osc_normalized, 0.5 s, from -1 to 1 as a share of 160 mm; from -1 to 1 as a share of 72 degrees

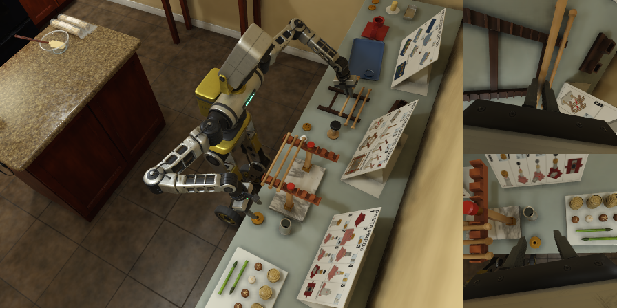R 338 -389 263, 45 8 -89, 17 -98 0, 55. L 445 493 94, 41 0 -91, 91 0 41, 10. Base. Camera 633 -856 1572, -33 42 -84, 87 49 -10

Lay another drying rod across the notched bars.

[0.000, 0.000, 0.000, 0.000, 0.000, 0.000, 0.01, 0.056, -0.388, 0.602, 0.002, 0.005, 0.008, 0.99, 0.000, 0.000, 0.000]
